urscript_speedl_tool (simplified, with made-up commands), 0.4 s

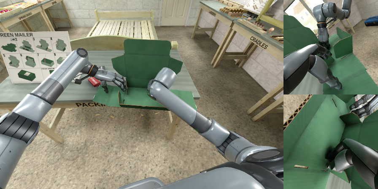R 103 502 471, 50 80 35, -82 30 49, 0, tips 16 34 125, 24 49 123, 6 47 121, -13 49 119. L -152 475 466, 26 96 0, -96 26 2, 90, tips 17 6 124, 28 -100 124, 6 -100 125, -17 -100 121. Base. Head -15 48. Camera 1304, 0 74 67, 100 0 0

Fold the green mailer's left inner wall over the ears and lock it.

right: speedl(in_tool([-0.003, 0.001, -0.001, 0.25, 0.12, -0.11]), a=5)
right: rq_move(255)
right: set_thumb([0.000, 0.000, 0.000])
right: set_index([0.000, 0.000, 0.000])
right: set_middle([0.000, 0.000, 0.000])
right: set_ring([0.000, 0.000, 0.000])
left: speedl(in_tool([-0.002, -0.135, 0.036, 0.01, -0.09, -0.35]), a=5)
left: rq_move(16)
left: set_thumb([0.000, 0.000, 0.000])
left: set_index([0.000, 0.000, 0.000])
left: set_middle([0.000, 0.000, 0.000])
left: set_ring([0.000, 0.000, 0.000])
set_base([0.000, 0.000, 0.000])
set_head([0.00, 0.00])
